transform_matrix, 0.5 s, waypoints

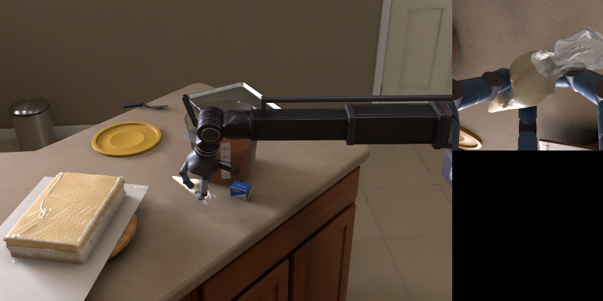R 189 883 53, 27 20 -94, -67 75 -3, 30, tips 0 -23 146, 24 14 145, -16 9 145. Camera -1053 808 904, 86 -1 -51, -3 -100 -4
matrix: -0.694 -0.665 0.275 0.189 -0.634 0.746 0.204 0.883 -0.341 -0.032 -0.940 0.053; gripper: 0.030; thumb: 0.000 -0.023 0.146; index: 0.024 0.014 0.145; middle: -0.016 0.009 0.145

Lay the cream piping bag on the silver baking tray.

matrix: -0.701 -0.658 0.273 0.189 -0.624 0.752 0.211 0.883 -0.344 -0.023 -0.939 0.098; gripper: 0.016; thumb: 0.000 -0.016 0.143; index: 0.015 0.009 0.142; middle: -0.007 0.004 0.141
